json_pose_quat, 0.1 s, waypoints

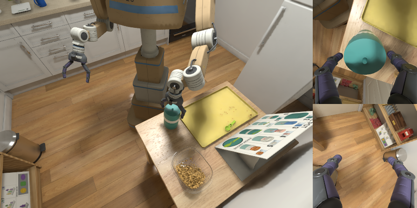R 380 -340 208, 61 -13 -78, 19 -93 31, 106, tips 0 -62 146, 0 61 147. L 442 237 139, -1 -1 -100, 37 93 -1, 102, tips 0 60 146, 0 -59 146. Base. Camera 871 262 805, -56 -15 -82, -23 97 -2
{"right": {"position": [0.380, -0.340, 0.208], "rotation": [0.117, 0.933, 0.141, 0.309], "gripper": 0.106, "thumb": [0.000, -0.062, 0.146], "index": [0.000, 0.061, 0.147]}, "left": {"position": [0.442, 0.237, 0.139], "rotation": [0.002, -0.187, -0.982, 0.006], "gripper": 0.102, "thumb": [0.000, 0.060, 0.146], "index": [0.000, -0.059, 0.146]}, "base": [0.000, 0.000, 0.000]}

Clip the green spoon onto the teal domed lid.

{"right": {"position": [0.380, -0.340, 0.207]}, "left": {"position": [0.451, 0.229, 0.146], "rotation": [0.002, -0.189, -0.982, 0.008], "gripper": 0.101, "thumb": [0.000, 0.059, 0.146]}}
